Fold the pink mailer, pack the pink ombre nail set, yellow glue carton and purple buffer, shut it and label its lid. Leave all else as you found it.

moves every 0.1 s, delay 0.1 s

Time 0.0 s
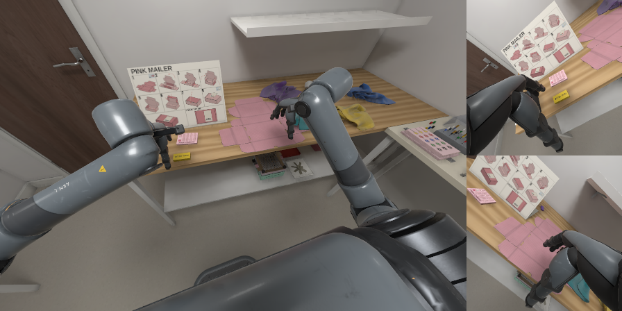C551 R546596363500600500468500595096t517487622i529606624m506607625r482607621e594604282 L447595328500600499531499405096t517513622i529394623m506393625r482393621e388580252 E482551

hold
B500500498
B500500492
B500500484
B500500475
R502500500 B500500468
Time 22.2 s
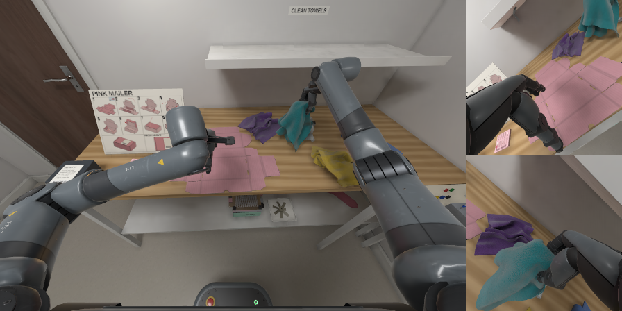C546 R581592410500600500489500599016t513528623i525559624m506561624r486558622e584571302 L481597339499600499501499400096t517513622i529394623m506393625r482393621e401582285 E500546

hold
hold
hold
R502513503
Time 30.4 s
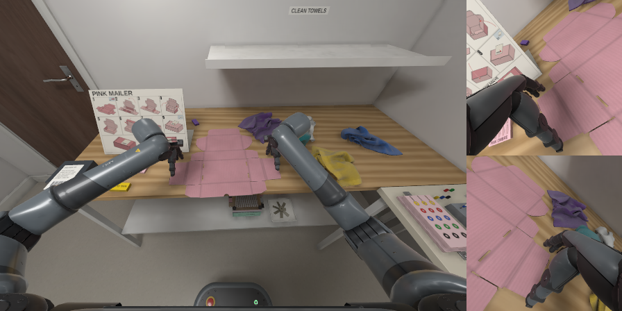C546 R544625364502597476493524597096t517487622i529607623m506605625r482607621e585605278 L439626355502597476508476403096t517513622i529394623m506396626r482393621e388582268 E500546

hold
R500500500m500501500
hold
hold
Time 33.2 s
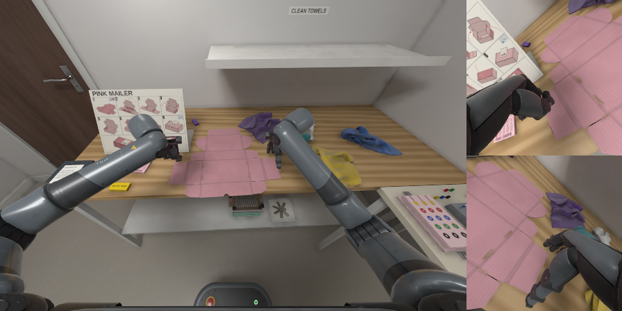C546 R544623363502597476493524597096t517487622i529606623m506607625r482607621e586605278 L439623354502597476508476403000t539436602i525458566m506460565r487458583e387581268 E500546

Lr500493509
Lr499492509
Lr499491509
Lr499490508
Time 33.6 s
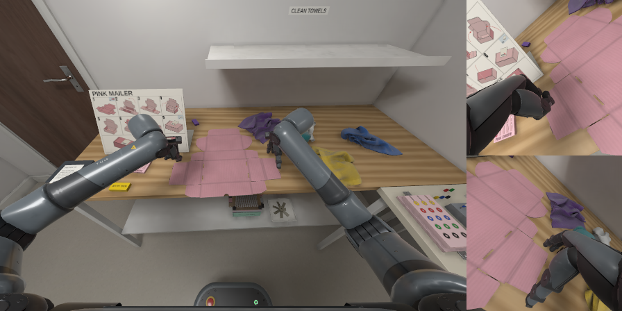C546 R544623363502597476493524597096t517487622i529606623m506607625r482607621e586605278 L439623354502597476508476403000t539436602i525458566m506460565r487449595e387581268 E500546

R499500500500499500500 L501500498r499489507
R493501501501494501500 L508502492501500500500r499488507
R486501501502488502500 L515504486502500500500r499488506
R481501501502485502500 L521506480502500500500r499487505
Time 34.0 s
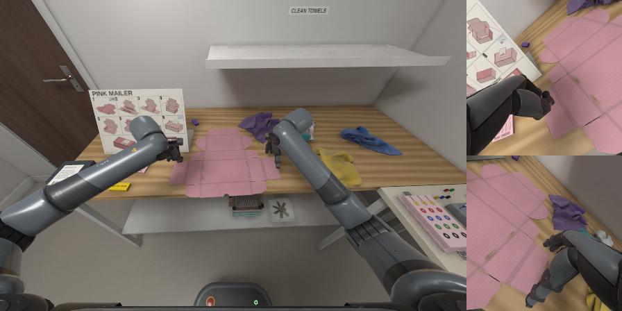C546 R542623363502597476487524596096t517487622i529606623m506607625r482607621e586605278 L442624352502597477507477403000t539436602i525458566m506460565r485435605e387581267 E500546

R479502501503483502500 L525506477502500500500r499486504e500505495
R479502501503483502500 L526507476502500500500r499486503
R479502501502482502500 L526507476502500500500r499485502
R480502502502482503500 L527507476502500500500r499487501
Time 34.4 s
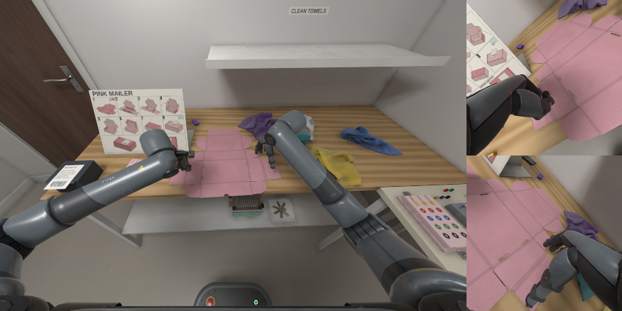C546 R533624363505598481462520591096t517487622i529606623m506607625r482607621e585604280 L452627342502598480508480402000t539436602i525458566m506460565r484418611e387584265 E500546

R480502502503483503500 L526507476502500501500r499490501
R479502501503483503500 L526508476503500500500r499493502
R479502501503483503500 L526507476503500500500r500495502
R480502501502483502500 L526507476502501500500r500495502
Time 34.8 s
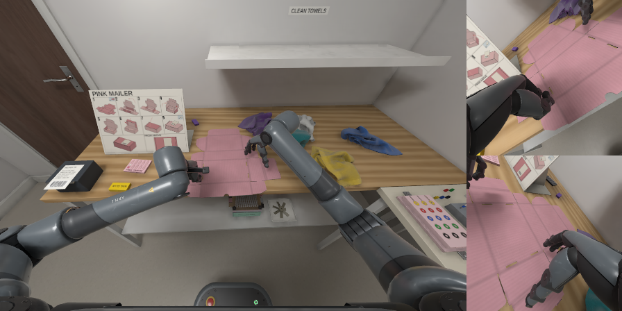C546 R524625364505599486439514578096t517487622i529606623m506607625r482607621e583604282 L463630332501599484508484402000t539436602i525458566m506460565r483405613e389589264 E500546

R480502501502483502500 L526507475502501500500r500495501
R480503501502483503500 L526508476502500500500r500495501
R479503501503483503500 L527508476502500500500r500495501
R480502501503483502500 L527507476502500501500r500495501e514513506
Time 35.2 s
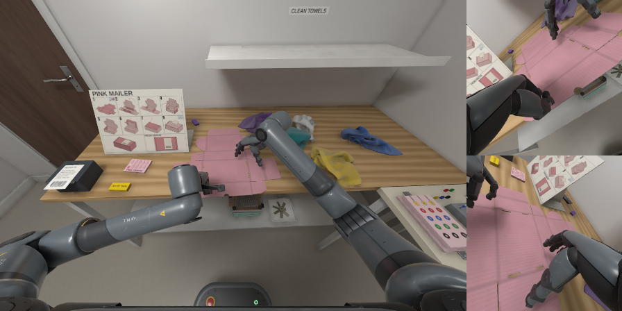C546 R515626365505599490420510560096t517487622i529606623m506607625r482607621e580602285 L475633322501599488508488401000t539436602i525458566m506460565r482398615e394595264 E500546

R480501502503483502500 L526507476502500501500r500495501
R480502501502482503500 L526507476502500500500r500495501
R480503501502482503500 L526507476502500500500r500495500
R480502501502483503500 L526507476502500500500r499494500
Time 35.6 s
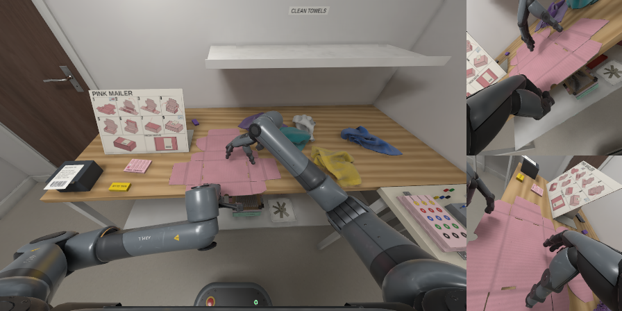C546 R506627365503600495407505537096t517487622i529606623m506607625r482607621e576600289 L486636311501600491507491401000t539436602i525458566m506460565r482391616e401601266 E500546

R480502501502484502500 L525507477502500500500r499494500
R482501501503485502500 L521506481502500500500r499495499
R485501501502487502500 L516504485r499494499
R492501501501493501500 L508502492r499494499
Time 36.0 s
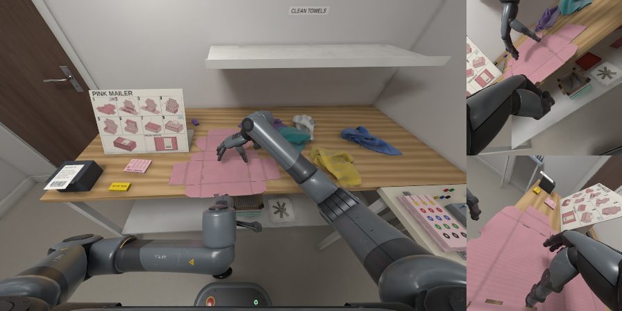C546 R498628366501600500401501514096t517487622i529606623m506607625r482607621e570597293 L496638303500600495508495400000t539436602i525458566m506460565r481384615e410608267 E500546

hold
Lr499495498
R500500499 L500500500r499494498
R500501499
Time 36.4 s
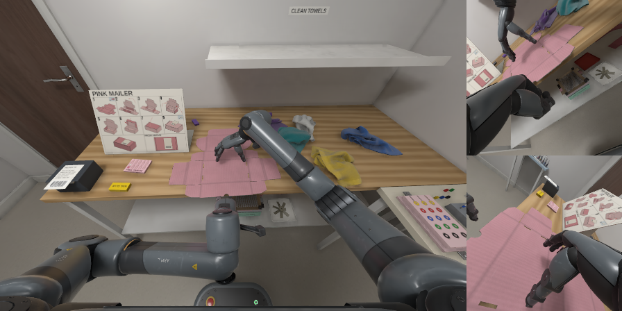C546 R497628366500600500400500510096t517487622i529606623m506607625r482607621e569596294 L498639301500600495508495400000t539436602i525458566m506460565r480377614e412609267 E500546

R499508500 Lr500497499
R499515500
R499518500
R499518500
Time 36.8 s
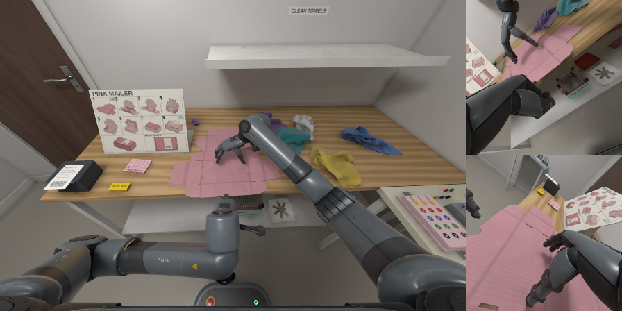C546 R497632366500600500401500510096t517487622i529606623m506607625r482607621e568597294 L498639301500600494508494400000t539437602i525457565m506460565r480373612e412609267 E500546

R499517500
R500517499 Li500501499
R500510500
hold
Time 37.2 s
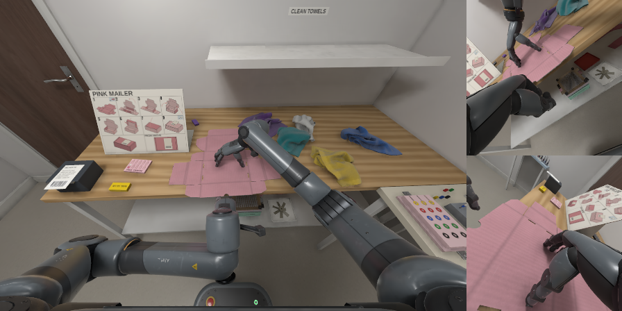C546 R496638367499600501401499510096t517487622i529606623m506607624r482607621e567599293 L497639302500600495508495400000t539438603i525456565m506460565r480373612e411609267 E500546

R499508500
hold
R500508500 L499502501501500500500
R500510500 L500512502504500500500
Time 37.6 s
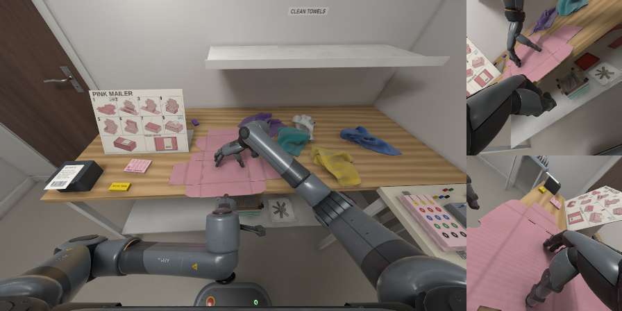C546 R496638367498600501401498510096t517487622i529606623m506606624r482607621e567599293 L497639302500600495508495400000t539439603i525456565m506460565r480373612e411609267 E500546

R500512500 L501522504507500500500e496499499
Rt501500500 L500521510506500500500
R500512500 L499512516504500500500
Rm500502501 L499498517505500500500
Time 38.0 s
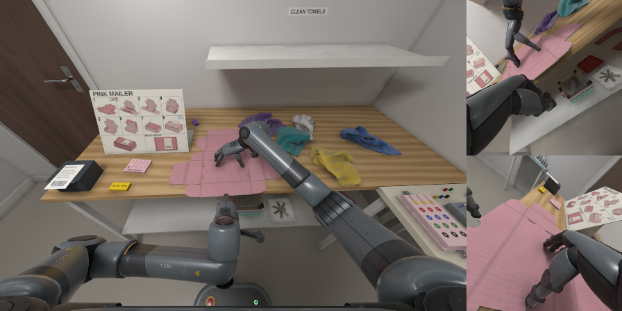C546 R495638367497600502401497510096t517486621i529606623m506606624r482607621e567599293 L498646304500600503508503400000t539439603i525456565m506460565r480373612e410609267 E500546

Rt501502501m500502502 L499487515507500501500
Rm500503502 L499480515508500501500r500496497
L499477517509500500500r499489492
L499477522e499491512
